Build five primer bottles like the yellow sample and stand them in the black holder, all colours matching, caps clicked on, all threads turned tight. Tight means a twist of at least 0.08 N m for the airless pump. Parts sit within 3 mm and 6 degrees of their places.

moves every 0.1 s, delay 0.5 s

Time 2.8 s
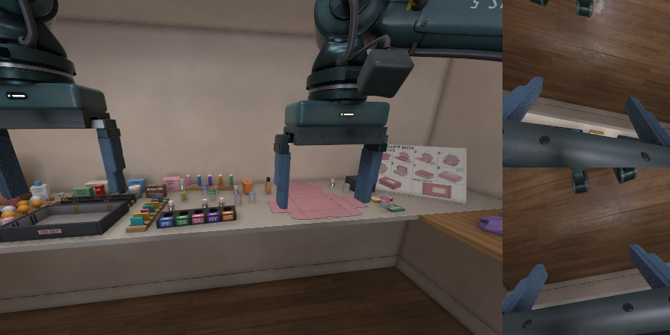C514 R524526305500600499401500487110e590489275 L437521304500600500401500487110e395489246 E492515

hold
R500498500 L500499500
R500495500e500495500 L500495500e500495500
R500489500e500488500 L500489500e500488500
R500484500e500482500 L500483500e500482500
R500479500e500480500 L500479500e500480500
R500475500e499478500 L500475500e501478501
R500474500e499478500 L500474500e501478501
R500477500e499478500 L500477500e501478500
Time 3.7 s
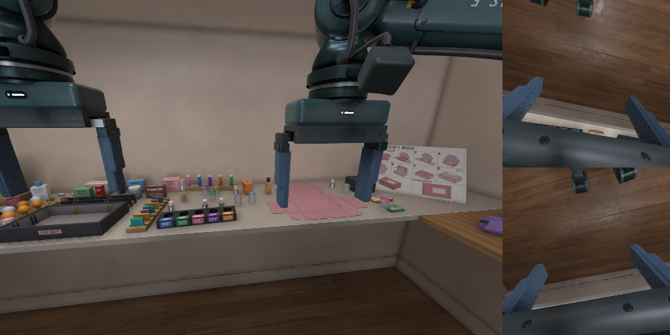C514 R524525305500600499401500487110e589489274 L437521304500600500401500487110e395489246 E492515

R500479500e500479500 L500478500e500478500
R500479500e500479500 L500479500e500479500
R500478500e500479500 L500478500e500479500
R500479500e500479500 L500480500e500479500
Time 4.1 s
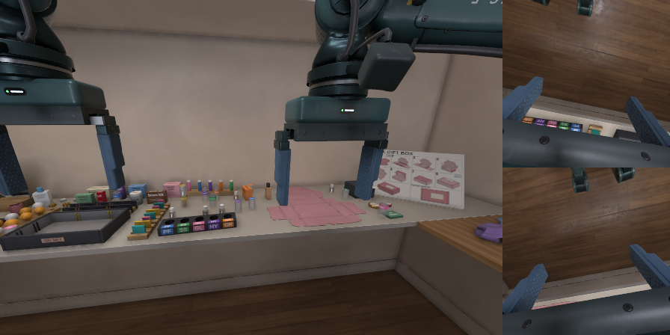C514 R524524305500600499401500487110e589489274 L437520304500600500401500487110e395489247 E492515

R500479500e500479500 L500479500e500479500
R500480500e500479500 L500480500e500479500
R500479500e500479500 L500479500e500479500
R500479500e500479500 L500479500e500479500
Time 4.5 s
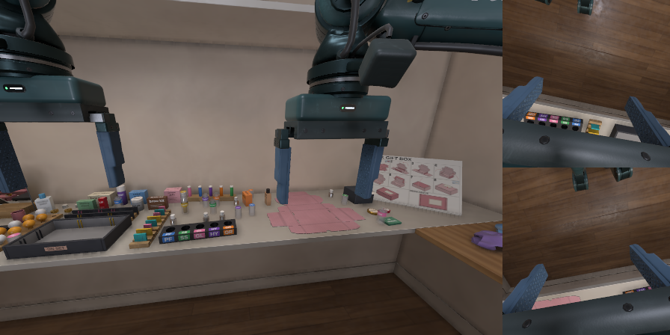C514 R524524305500600499401500487110e589489274 L437519304500600500401500487110e395489247 E492515

R500480500e500479500 L500479500e499479500
R500479500e500479500 L500479500e500479500
R500479500e500479500 L500479500e500479500
R500479500e500479500 L500479500e500479500
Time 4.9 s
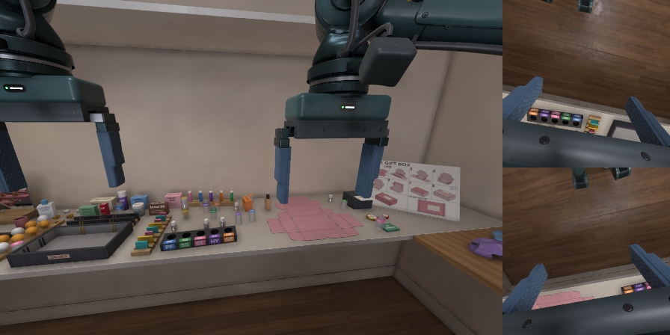C514 R524524305500600499401500487110e589489274 L437519304500600500401500487110e395489247 E492515

R500480500e500479500 L500480500e499479500
R500479500e500479500 L500479500e500479500
R500480500e500479500 L500480500e500479500
R500482500e501480500 L500482500e499480499
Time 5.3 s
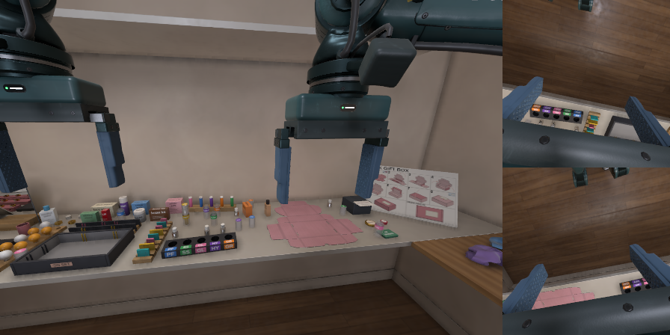C514 R524524305500600499401500487110e589489274 L437519304500600500401500487110e395489247 E492515

R500486500e502481501 L500486500e498481499
R500492500e501488501 L500492500e498488499
R500497500 L500497500
hold
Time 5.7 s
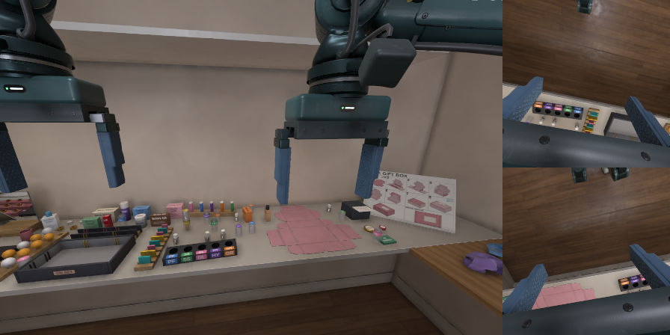C514 R524524305500600499401500487110e589490274 L437519304500600500401500487110e395490247 E492515

hold
hold
hold
E501504
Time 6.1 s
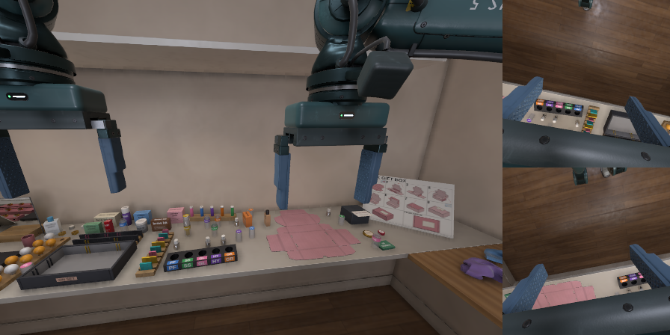C514 R524526305500600499401500487110e590489275 L437521304500600500401500487110e394489247 E492515

E507524
E516554
E525582
E529593
E525582
E516554
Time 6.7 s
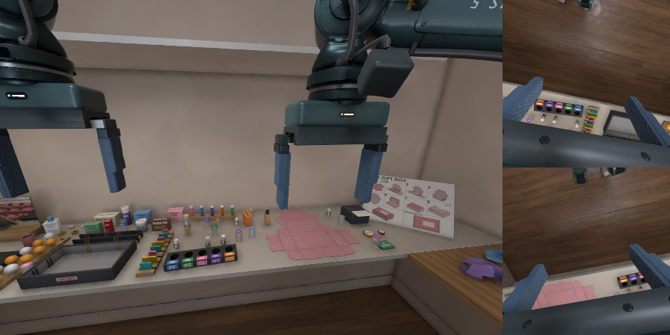C515 R524526305500600499401500488110e590489274 L438521304500600500401500487110e395489247 E492515

hold
hold
hold
hold
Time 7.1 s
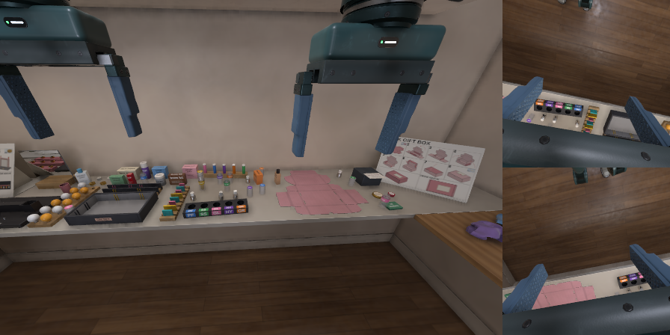C533 R531519304500600499400500497110e594482267 L445514311500600500400500497110e397482258 E498533

hold
hold
hold
B504501500
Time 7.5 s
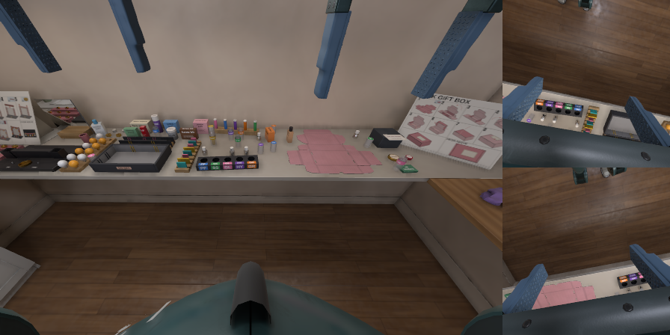C541 R534516304500600499400500501110e595480265 L449511315500600500400500501110e398479263 E500541

B512504500
B521507500
B528510500
B535512500
B542514500
B548516499
B554518499
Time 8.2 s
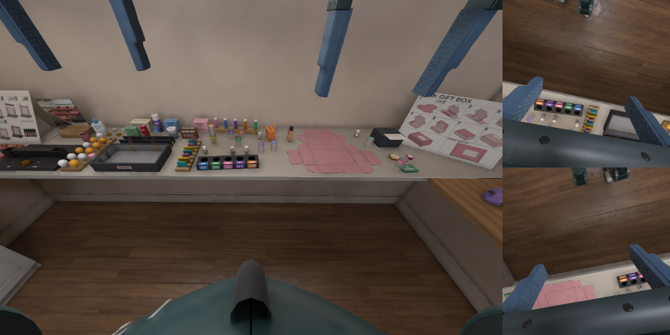C541 R534516304500600500400500501110e594480266 L449511315500600500400500501110e397479265 E500541

B559520499
B562521500
B566522500
B569523500
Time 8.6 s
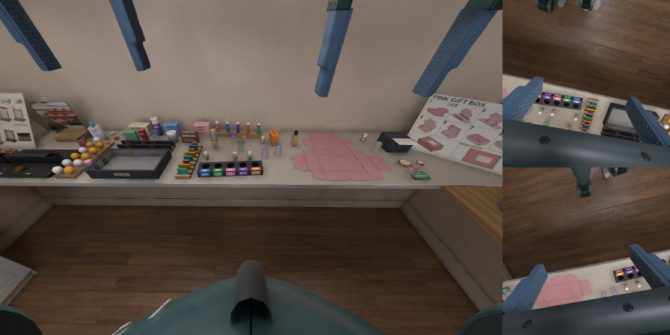C541 R534516304500600499400500501110e594480267 L449511315500600500400500501110e397479267 E500541

B570523499
B569523499
B568523500
B567523500
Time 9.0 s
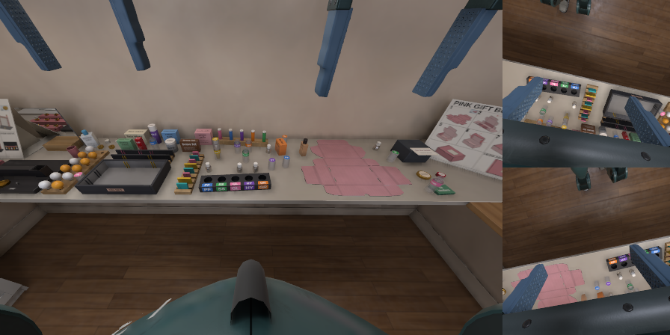C541 R534516304500600499400500501110e594479268 L449511315500600500400500501110e397479267 E500541

B565522500
B562521499
B557519499
B552517500
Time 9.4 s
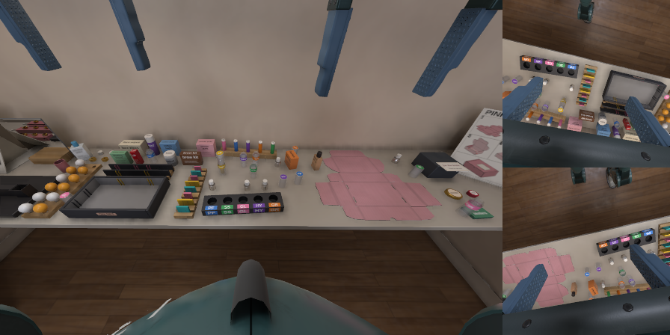C541 R534516304500600499400500501110e594479268 L449511315500600500400500501110e397479267 E500541

B546515500
B540513500
B532511500
B525509500
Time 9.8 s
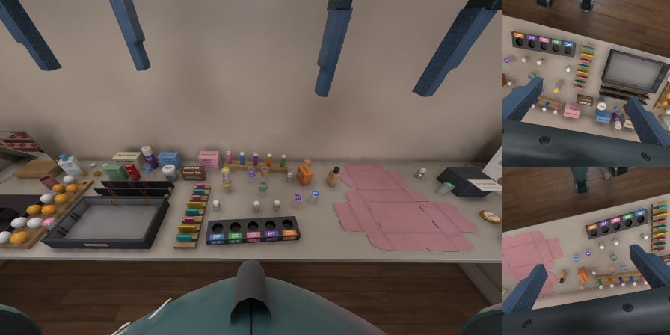C541 R534516304500600499400500501110e594479267 L449511315500600500400500501110e397479266 E500541

B517506500
B509503500
hold
hold
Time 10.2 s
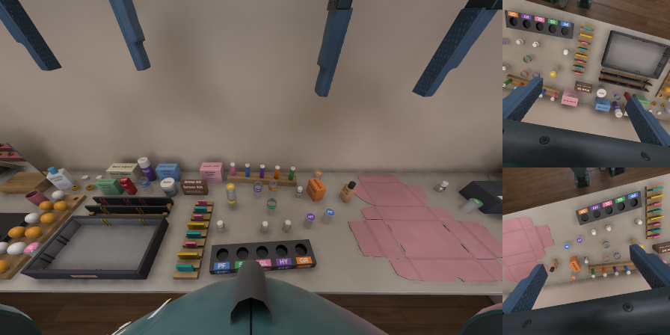C541 R534516304500600499400500501110e595479266 L449511315500600500400500501110e398479265 E500541

hold
hold
hold
R498513505500501500500 L493512506500496500500e491510507
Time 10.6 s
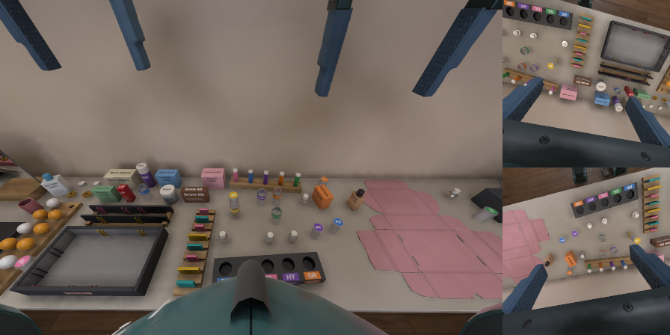C541 R534516304500600499400500501110e595479264 L449511315500600500400500501110e398479263 E500541

R496527510500502500500 L485524512500492500500e484517510
R493539516500502500500 L477534519500489500500e482518508
R492545518500502500500 L474539522500487500500
R492548518500503500500 L473541521500486500500e481524510
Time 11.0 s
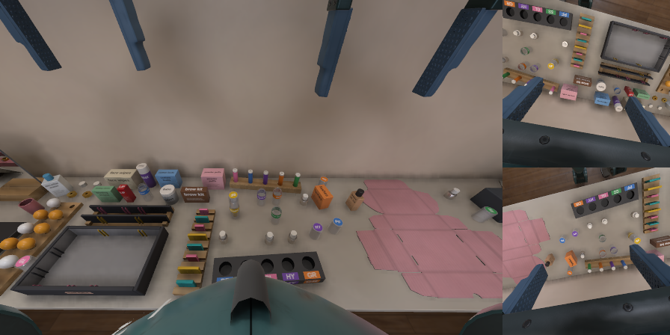C541 R534516304500600499400500501110e595479264 L449511315500600500400500501110e398479263 E500541

R492549518500503500460 L473542521500486500460
R491549519500503500460e492509520 L472543522500486500460
R492548519501503500460e490509520 L473542522500486500460
R493548519501503500460e489511521 L473541521500486500460e488525509
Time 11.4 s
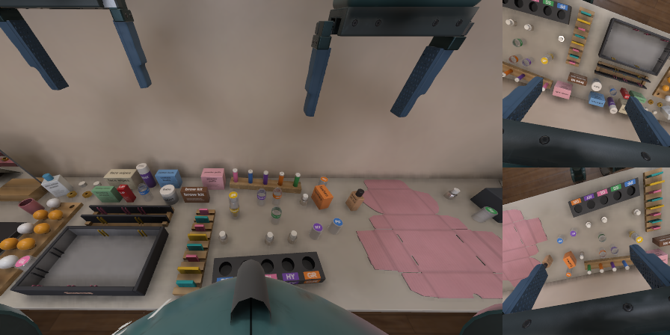C541 R532528308500600499400500503110e595482270 L442522320500600500401500489110e391486267 E500541

R492548518500503501460e488513523 L473541521500487501460e488527510
R492549519500503501500 L472542522500486501500e488529510
R492548519501503500500 L472542522500486500500
R492548519501503500500 L473542522500486500500e493525509
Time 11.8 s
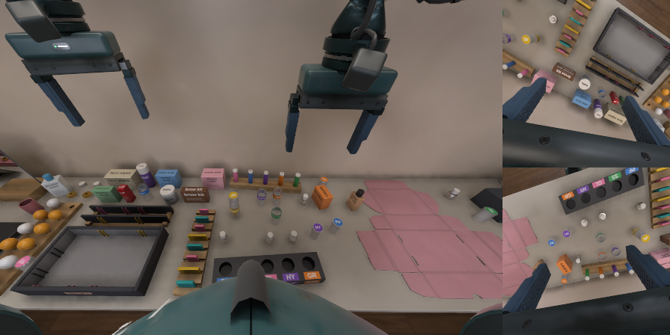C541 R529546315500600499400500507097e593486277 L432537328500600500404500471097e386494270 E500541

R492548518500503500500 L473541521501486501500e495524510
R492549518500503500500 L473542521501486501500
R492548518e489532524 L473541522501487500500
R493549516501502500500e490535523 L472542522500488500500
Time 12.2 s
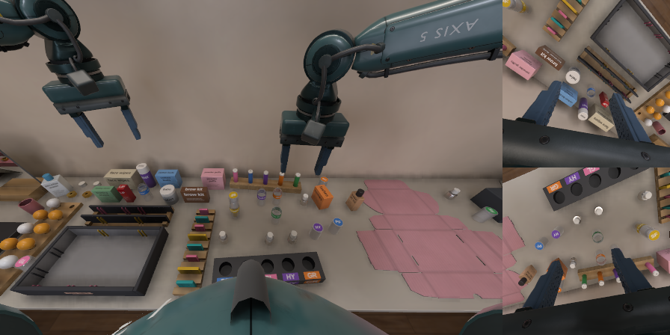C541 R526570324500600499401500512056e586493289 L419557339500600499413499450056e380507275 E500541

R494548514501503501500e492537520 L473541521500489500500e503523514
R496542509500503501500e496534515 L474542521500489500500
R498533504500502500500e497526510 L474543520501488501500
R500518502 L477543518501487501500
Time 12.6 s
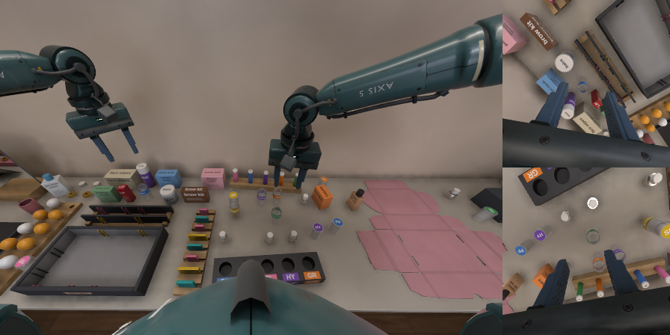C541 R523587331500600499401501516048e581499297 L410572347500600500423500436048e379514278 E500541

L480543515501486500500
L487537510501488500500
L495529505501491501500
L499516502
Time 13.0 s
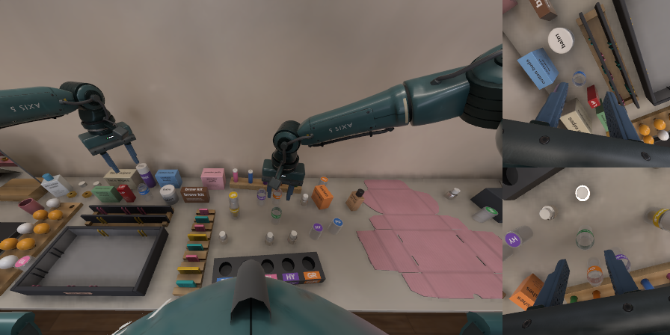C541 R520607336500600499402500520048e578515305 L398590357501600499436500423048e381523285 E500541

L500505501500499500500
L500500500
hold
hold
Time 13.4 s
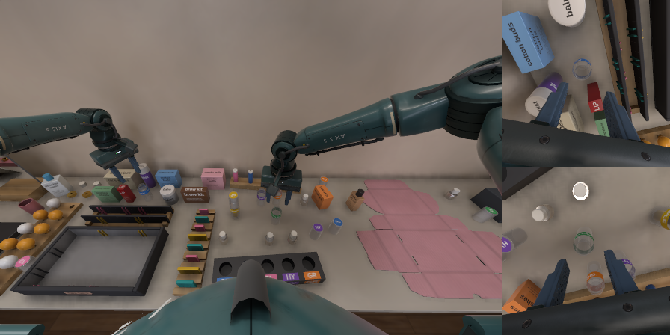C541 R520612337501600500402501520048e577518307 L390609363500600500453500412048e386533292 E500541

hold
R501520498e501517504
R502540497e503530506
R503544497
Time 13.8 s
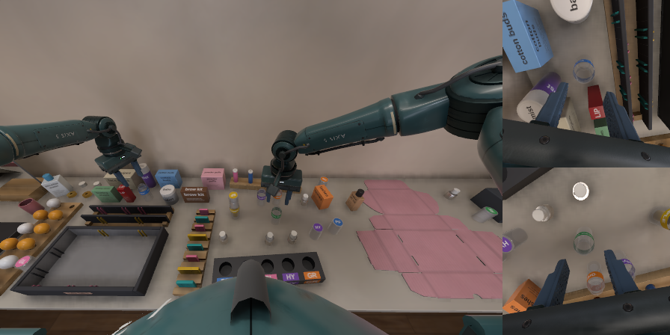C541 R520612337500600500402501520048e577518307 L390612364500600500455500411048e386534292 E500541

R501533500e499525504
R499519500e500516502
R500507500
hold
R500500500500500500483
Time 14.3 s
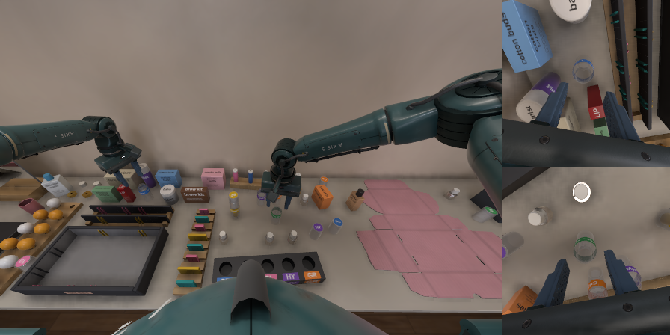C541 R521620336500600499402501520048e577524308 L390612364500600500455500411048e386534292 E500541

hold
hold
hold
R500497500
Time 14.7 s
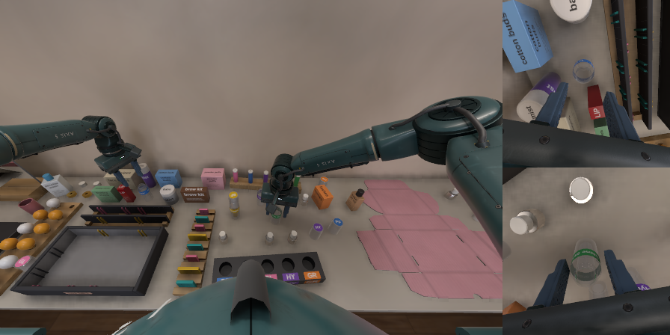C541 R521629336500600500402501520048e577532309 L390612364500600500455500411048e386534292 E500541

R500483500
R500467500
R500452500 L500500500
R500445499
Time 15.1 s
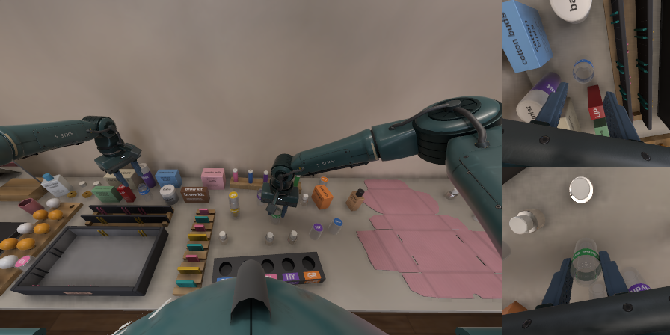C541 R521629336500600500402500520034e577532309 L390612364500600500455500411048e386534292 E500541

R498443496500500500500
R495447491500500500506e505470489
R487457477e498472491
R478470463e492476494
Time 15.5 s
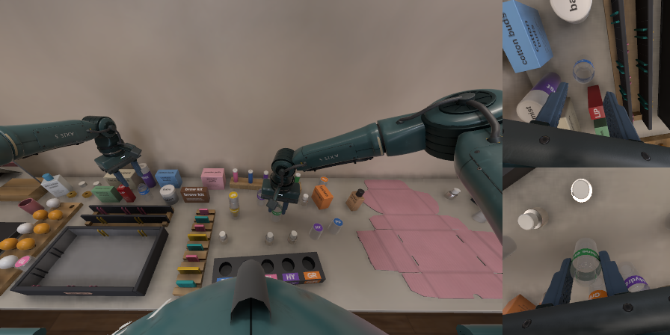C541 R521620336500600500402500520035e580525307 L390612364500600500455500411048e386534292 E500541

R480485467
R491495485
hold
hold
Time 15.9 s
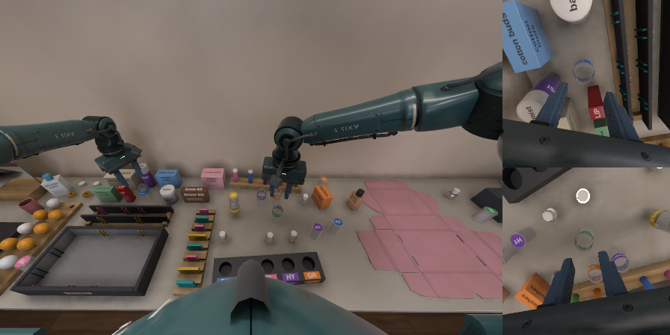C541 R519597333500600500402500520031e582512303 L390612364500600500455500411048e386534292 E500541

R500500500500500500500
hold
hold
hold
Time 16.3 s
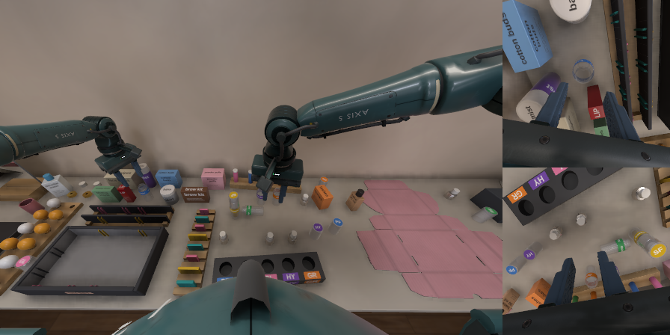C541 R513591323500600500402500520031e580509302 L390612364500600500455500411048e386534292 E500541

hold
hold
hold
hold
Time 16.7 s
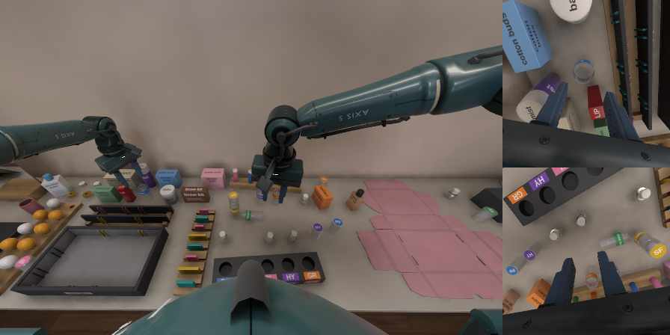C541 R513591323500600500402500520031e580509302 L390612364500600500455500411048e386534292 E500541

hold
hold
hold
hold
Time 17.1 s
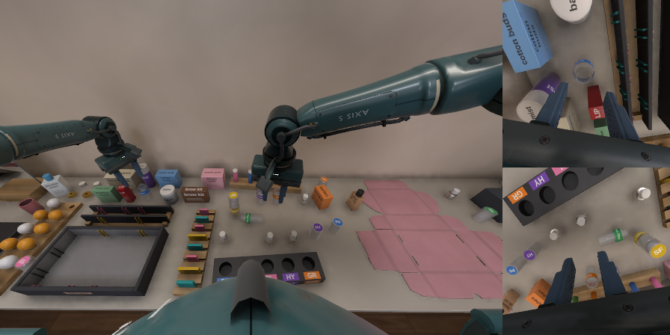C541 R513591323500600500402500520031e580509302 L390612364500600500455500411048e386534292 E500541

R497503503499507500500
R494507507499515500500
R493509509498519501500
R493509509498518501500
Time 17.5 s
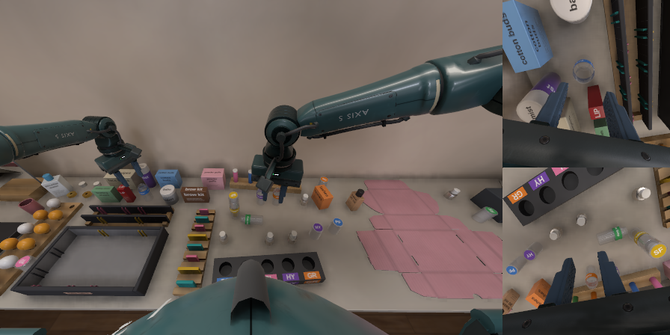C541 R513591323500600500402500520031e580509302 L390612364500600500455500411048e386534292 E500541

R493508509499518501500
R493509508499518501500
R493508508498518501500
R493508508498518502515
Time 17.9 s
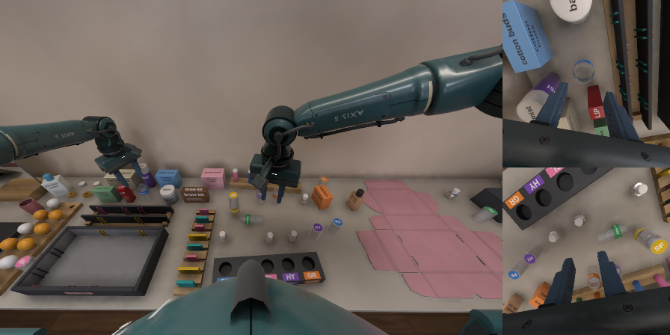C541 R512593324500600499405501530031e578509303 L390612364500600500455500411048e386534292 E500541

R494508507499518502500e493501502
R495508506499518501500
R495508506499518501500
R496509505499518502500
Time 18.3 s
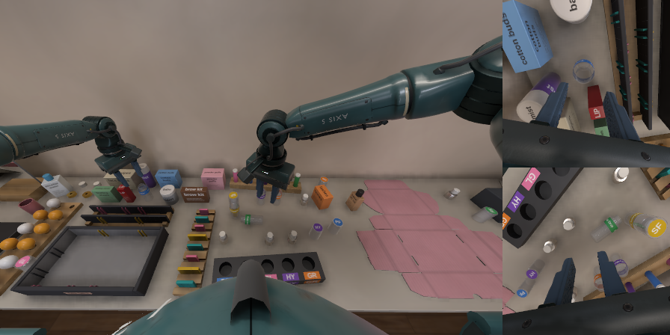C541 R509596328499600497416500554031e575512305 L390612364500600500455500411048e386534292 E500541

R497510504499518502500
R497511504499518502500
R496512503500518502500
R497513503500518502500
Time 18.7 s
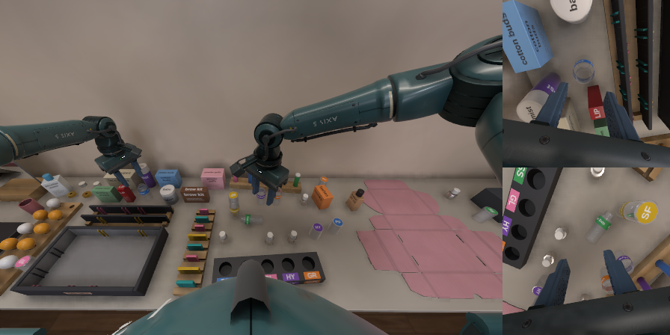C541 R506600331495600495436501577046e571514307 L390612364500600500455500411048e386534292 E500541

R498514502499518502500
R498515503499518502500
R499516502500518502500
R499516501500518502500
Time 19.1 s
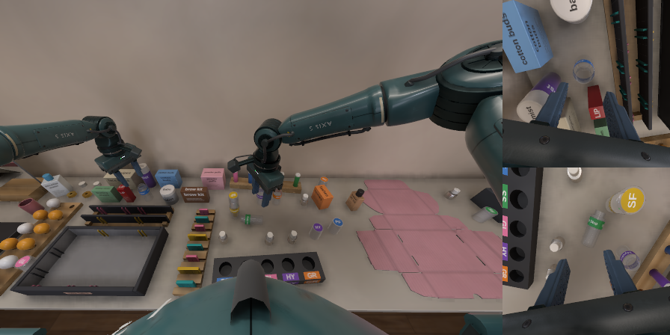C541 R505604333492600495455501589046e571515308 L390612364500600500455500411048e386534292 E500541

R499516501500518502500
R500516501500517502500
R500523501500511501500e499516504
R500528500e498521505
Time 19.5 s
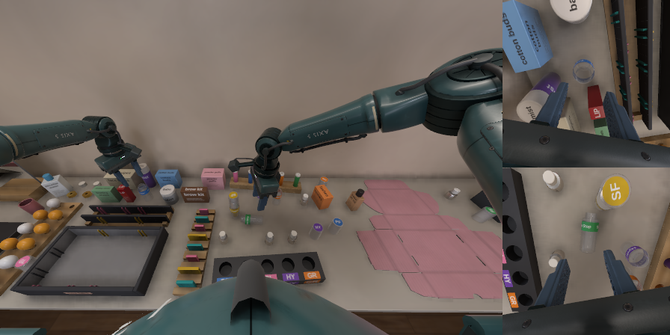C541 R504611334488599498483500599046e570518309 L390612364500600500455500411048e386534292 E500541

R500520500e499514503
hold
hold
hold
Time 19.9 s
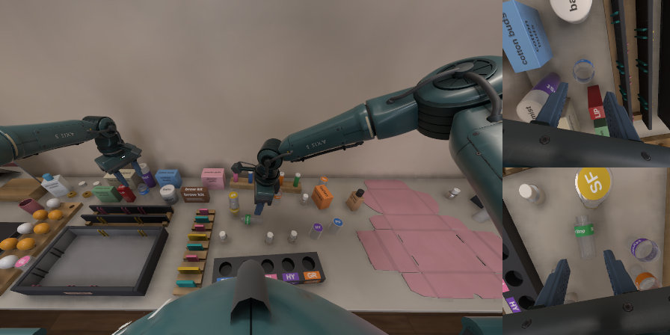C541 R504618334485599501509500600046e569522310 L390612364500600500455500411048e386534292 E500541

R500510499e503511501
R501521499e504522502
R502527499
R501525500
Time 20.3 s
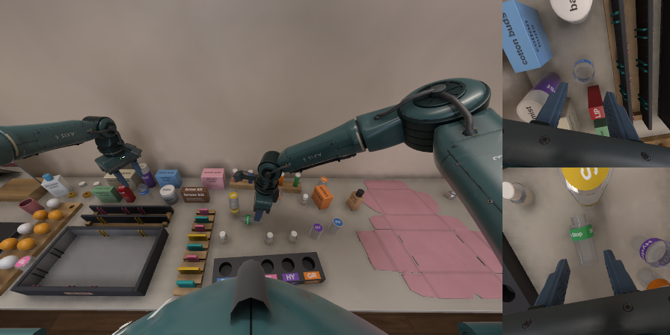C541 R504625334486599501510500600046e568526311 L390612364500600500455500411048e386534292 E500541

R500520500
R500514500e501514501
R500507500
hold
